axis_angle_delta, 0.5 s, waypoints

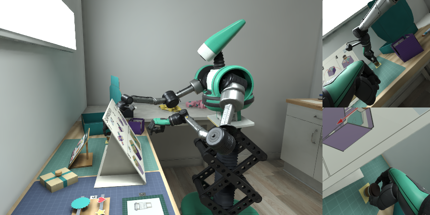R 686 30 52, 8 -5 -100, 84 55 4, 22, tips 16 21 124, 15 72 125, 6 44 67, -9 40 60, -21 39 55. L 446 34 50, 50 -8 -86, -86 12 -50, 0, tips 21 -44 80, 18 -47 124, 6 -44 74, -10 -40 66, -22 -38 60. Base. Camera 469 1225 454, -6 -98 -20, -100 6 2

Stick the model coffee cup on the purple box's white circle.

right position: -0.6 -0.3 4.4; gripper: 0.8; thumb: 0.2 2.2 -0.5; index: 0.3 -2.1 -0.5; middle: 0.0 0.0 -0.4; ring: -0.1 0.1 -0.3; little: 0.0 0.1 -0.3
left thumb: 0.0 0.0 0.0; index: 0.0 0.0 0.0; middle: 0.0 0.0 0.0; ring: 0.0 0.0 0.0; little: 0.0 0.0 0.0
base: 0.0 0.0 0.0
